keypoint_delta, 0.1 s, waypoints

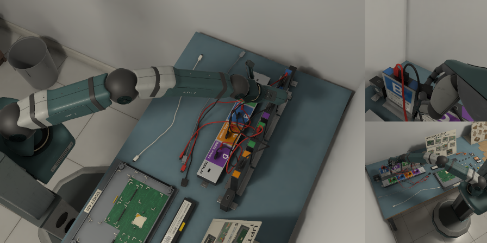R 236 1287 733, 19 87 45, 92 -1 -38, 9, tips 19 29 107, 18 62 108, 6 45 63. Base. Camera 1431, -7 89 45, 100 7 0

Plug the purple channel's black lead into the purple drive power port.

R499487491508498498491499505t499509496i501491496m500500500 B501500500
